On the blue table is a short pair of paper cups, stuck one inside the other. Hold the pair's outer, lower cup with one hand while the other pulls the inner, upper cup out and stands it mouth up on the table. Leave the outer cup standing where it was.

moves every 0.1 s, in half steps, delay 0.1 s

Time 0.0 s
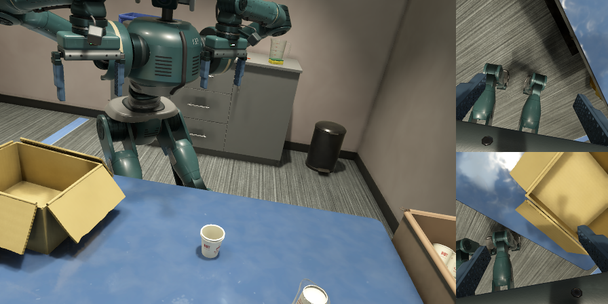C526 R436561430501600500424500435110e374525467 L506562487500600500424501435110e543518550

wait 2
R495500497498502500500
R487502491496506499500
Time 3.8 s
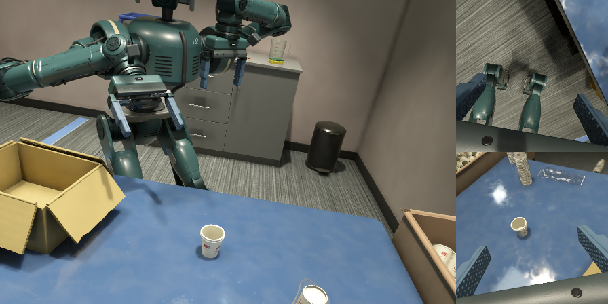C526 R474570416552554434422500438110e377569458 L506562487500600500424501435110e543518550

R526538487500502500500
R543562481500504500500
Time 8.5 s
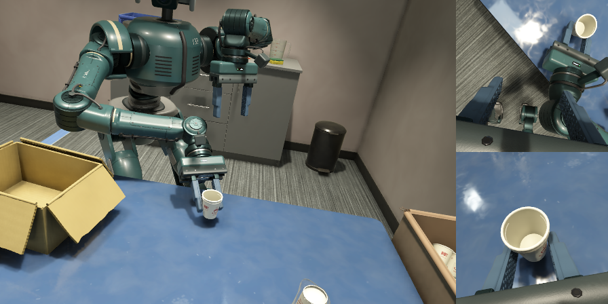C526 R509614421528554421406500467038e420579453 L516576451509598484414499448072e524533532

R535500580502518501500e585484511 L516578442486512493500
R546500561500518502500e593474516 L512572456485512491500
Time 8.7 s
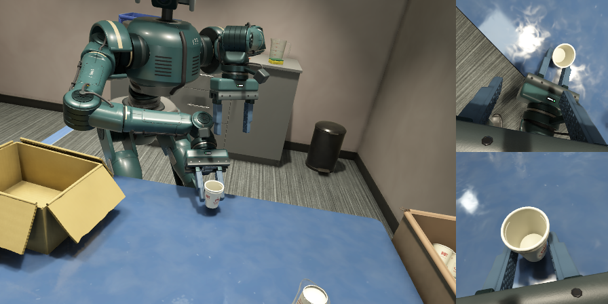C526 R511614432523555420404500473038e429578454 L517584444510597480412499452072e522539529

R541502533500514500500e574478516 L507552471488510493500
R529500515500510500500e547484513 L504532483493508496500
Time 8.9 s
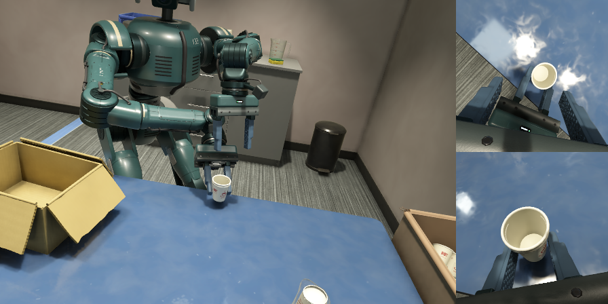C526 R516614437518555418402500479038e438575456 L518591440512596475410500456072e522542528

R514500505 L502514491
hold
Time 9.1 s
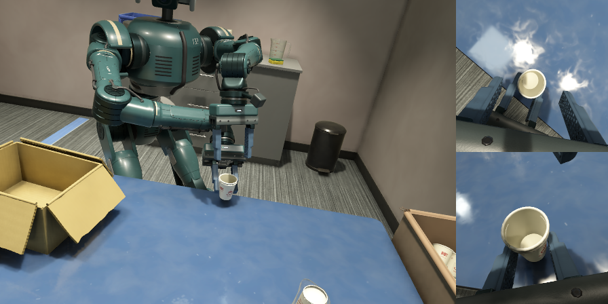C526 R519614438515555418402500482037e441574457 L519594438513595472409500459072e522543528

hold
hold
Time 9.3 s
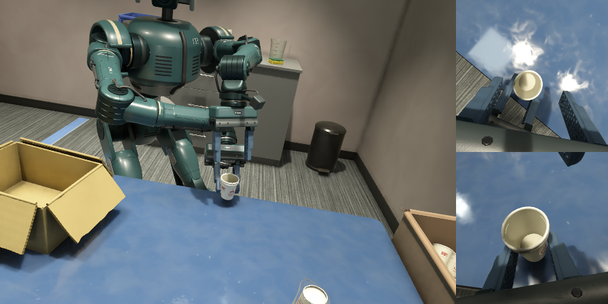C526 R519614438515555418402500482037e441574457 L519594438513595472409500459072e522543528

L502516500500500500482
L504536499
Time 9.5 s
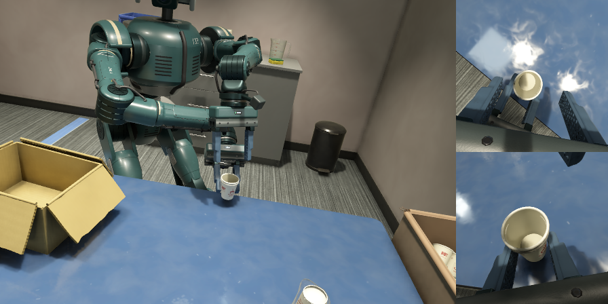C526 R519614438515555418402500482037e441574457 L519595438513595472409500459070e523544528

L506552499
L506556499
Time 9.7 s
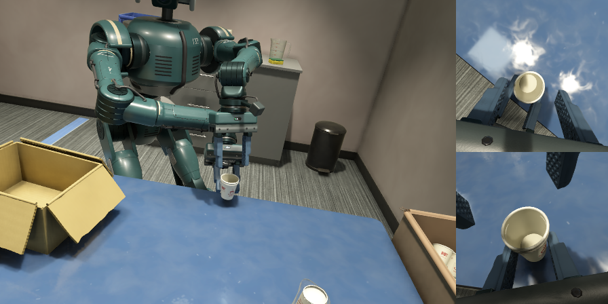C526 R519614438515555418402500482037e441574457 L520601438513595472409500459054e523546528

L502546500
L500528500
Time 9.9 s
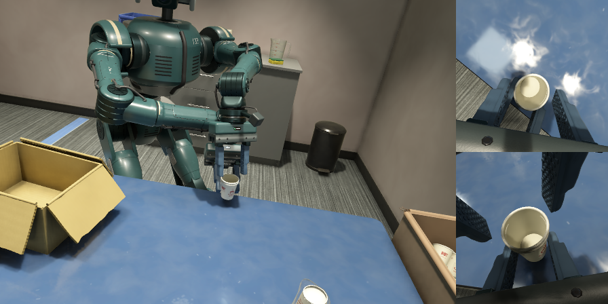C526 R519614438515555418402500482037e440574457 L520606438513595472409500459054e524549528

L500512500
hold
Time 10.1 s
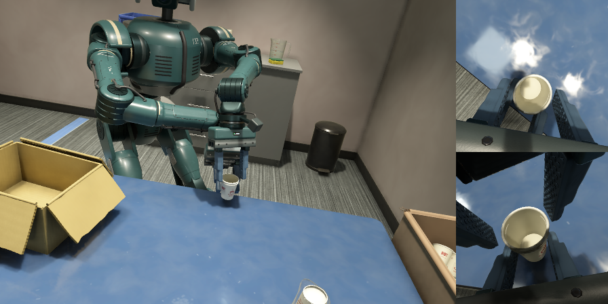C526 R519614438515555418402500482037e440574457 L520608438513595472409500459054e524550528

hold
L498496500500500500496
L499494502
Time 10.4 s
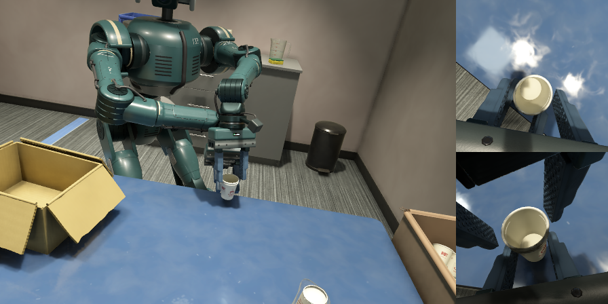C526 R519614438515555418402500482037e440574457 L520608438513595472409500459054e524550528

L499496502498500500496
L500498500498500500496
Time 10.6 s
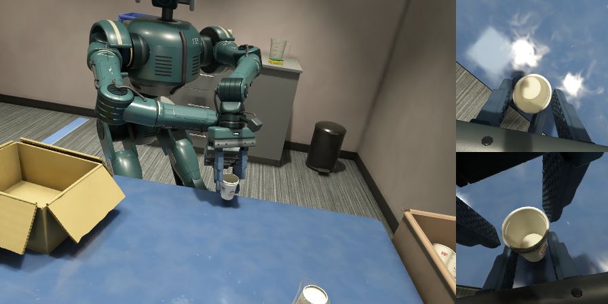C526 R519614438515555418402500482037e440574457 L520607438513595472409500459048e525549528

L500500500500500500496
L500500500502500500496
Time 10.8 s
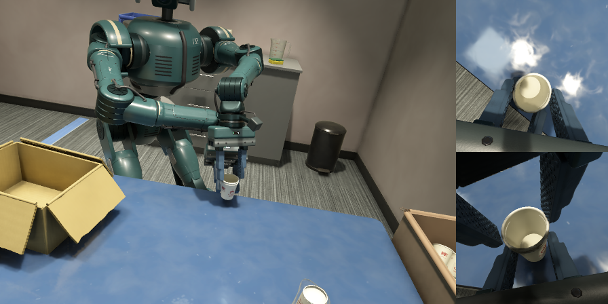C526 R519614438515555418402500482037e441574457 L520607438513595471409500459044e525549528

L502500501500500500496
L502500500500500500500
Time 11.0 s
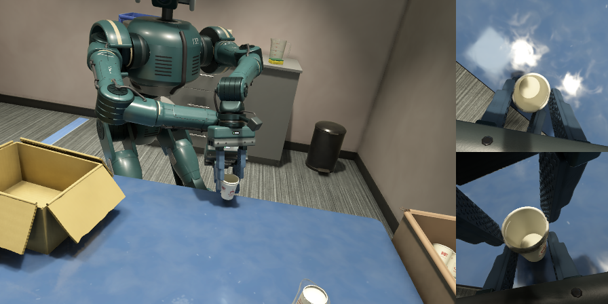C526 R519614438515555418402500482037e441574457 L520607438513595472409500459043e525549528

L502500500500500500497
hold
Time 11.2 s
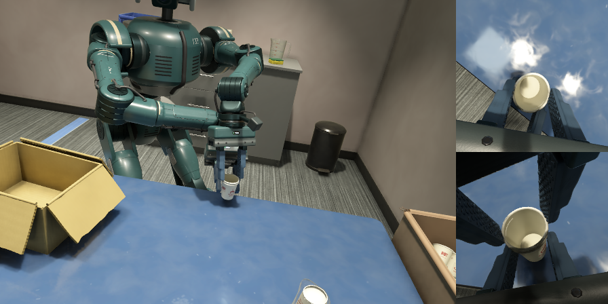C526 R519614438515555418402500482037e441574457 L520607438512595472409500459042e525549528

R500500500
hold
